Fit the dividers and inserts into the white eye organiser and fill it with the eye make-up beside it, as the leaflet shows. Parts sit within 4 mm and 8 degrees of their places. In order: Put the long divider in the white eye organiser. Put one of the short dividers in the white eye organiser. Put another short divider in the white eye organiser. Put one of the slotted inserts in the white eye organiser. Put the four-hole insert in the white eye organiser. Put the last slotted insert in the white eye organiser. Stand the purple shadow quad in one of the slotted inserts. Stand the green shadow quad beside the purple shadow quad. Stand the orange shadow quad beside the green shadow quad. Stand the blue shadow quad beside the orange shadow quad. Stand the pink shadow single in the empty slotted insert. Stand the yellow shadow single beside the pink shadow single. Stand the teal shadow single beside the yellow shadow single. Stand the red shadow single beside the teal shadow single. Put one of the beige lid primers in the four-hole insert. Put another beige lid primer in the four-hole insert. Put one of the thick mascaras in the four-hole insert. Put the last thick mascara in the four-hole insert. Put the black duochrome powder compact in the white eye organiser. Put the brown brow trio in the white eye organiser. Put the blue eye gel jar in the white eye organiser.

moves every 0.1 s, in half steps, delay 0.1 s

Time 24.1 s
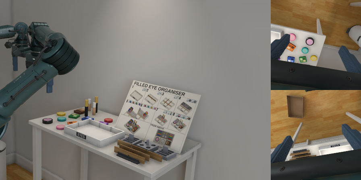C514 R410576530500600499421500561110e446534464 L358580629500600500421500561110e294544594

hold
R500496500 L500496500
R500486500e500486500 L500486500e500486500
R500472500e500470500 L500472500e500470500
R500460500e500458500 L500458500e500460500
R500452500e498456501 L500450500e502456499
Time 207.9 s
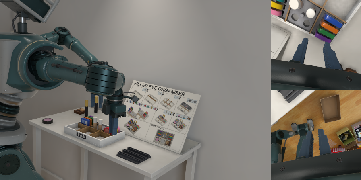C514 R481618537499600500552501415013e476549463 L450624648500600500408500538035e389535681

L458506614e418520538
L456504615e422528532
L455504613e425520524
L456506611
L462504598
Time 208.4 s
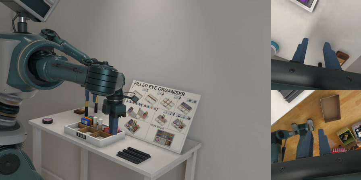C514 R481618537499600500552501415013e476549463 L437625679500600500408500538035e368540688

L469504582
L477502559
L486502536
L494500517
hold
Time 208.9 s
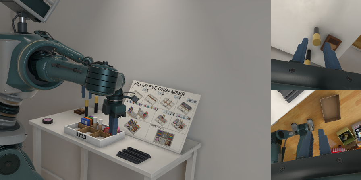C514 R481618537499600500552501415013e476549463 L430626695500600500408500538035e362542689

hold
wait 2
L502508499
L501518497
L499534498501500502500
L500542500e507528501
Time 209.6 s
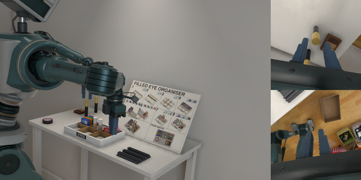C514 R481618537499600500552501415013e476549463 L430629695499600500408499538035e363544689

L500536500e507528501
L500524500500498500480e504514500
L502512499
L500504500
hold
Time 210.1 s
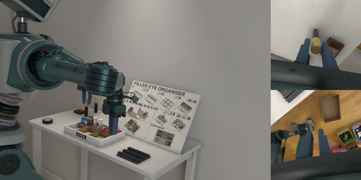C514 R481618537499600500552501415013e476549463 L430636695499600500407499538022e364547689

L500498500
L503492497
L506484489500500500495
L515472468
L524462443
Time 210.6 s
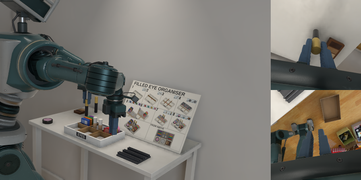C514 R481618537499600500552501415013e476549463 L431633693499600500407499537019e365546689

L538458418
L544458402500502500500
L551458391e562474483
L550458389e569472478
L549460387e571474473
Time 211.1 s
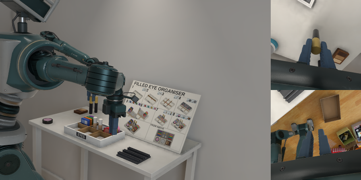C514 R481618537499600500552501415013e476548463 L443622669499600501408499538019e378540686

L550460389e576474465
L549464392
L546472399
L535498421
L525526445
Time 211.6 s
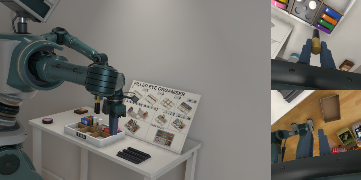C514 R481618537499600500552501415013e476549463 L456613641499600501408499538019e397536676

L514548471
L506558489
L501546497
L500528500
L498514501
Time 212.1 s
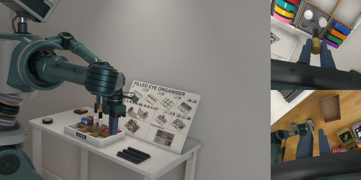C514 R481618538499600500552501415013e476549463 L459624636499600501408499538019e402541674

hold
hold
hold
L500500500
L502504499
L502508499
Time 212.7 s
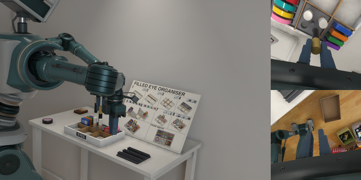C514 R481618537499600500552501415013e476549463 L459626636499600501408499538019e402542674

L500510500
L500510500
L500510500
L500510500
L500510500
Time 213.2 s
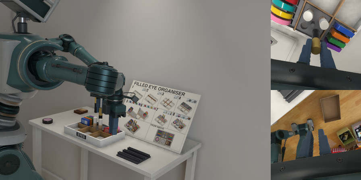C514 R481618537499600500552501415013e476549463 L459629636499600501408499538019e403544674

L500510500
L500510500
L500508500
L500508500
L500510500
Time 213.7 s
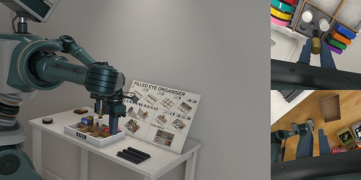C514 R481618537499600500552501415013e476549463 L459631636499600501408499538019e403545674

L500510500
L500508500
hold
hold
L500502500500500500510
L500502500500500500505
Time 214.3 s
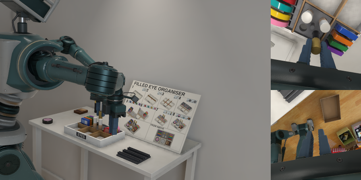C514 R481618537499600500552501415013e476549463 L459633636499600501408499538019e403546673

hold
hold
hold
hold
L500490500e498490501
L500478500e496482502
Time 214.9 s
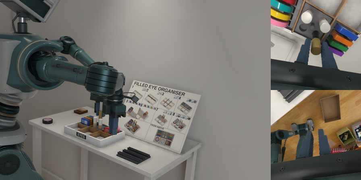C514 R481618537499600500552501415013e476549463 L459633636499600501408499538024e403547673

L501462502e493474503
L498448505
L496444521
L492452544500500500511
L489472574
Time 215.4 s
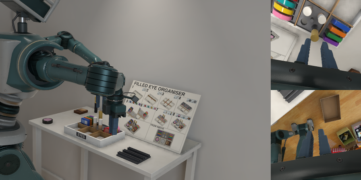C514 R481618537499600500552501415013e476549463 L458620641500600501408499538024e398539676

L483490596
L480504610
L477510619e445508529
L477514624e451512524
L479514623e456516520
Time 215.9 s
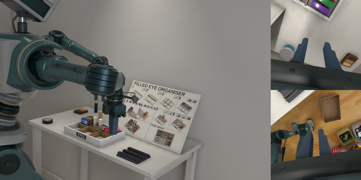C514 R481618537499600500552501415013e476548463 L452621670499600500408499538035e383541684

L477514624e461516516
L479512623e472516511
L479514623e481518508
L478514621e489518505
L481512607
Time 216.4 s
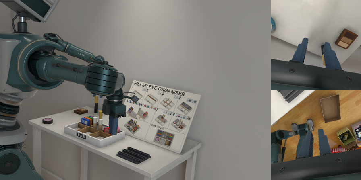C514 R481618537499600500552501415013e476548463 L446624699499600500408499538035e377545687

L484510593
L490506565
L494504539
L498502516
L500500504
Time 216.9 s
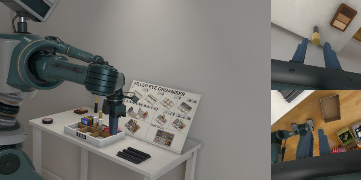C514 R481618537499600500552501415013e476549463 L442626718499600500408499538035e378549687

hold
hold
L500508500
L500518500
L500532500
L500540500
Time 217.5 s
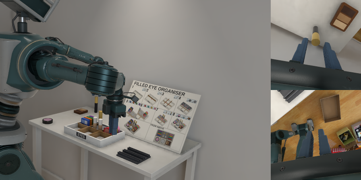C514 R481618537499600500552501415013e476549463 L442630718499600500408499538035e379551686

L499536498
L500524500500500500479
L500512500
hold
hold
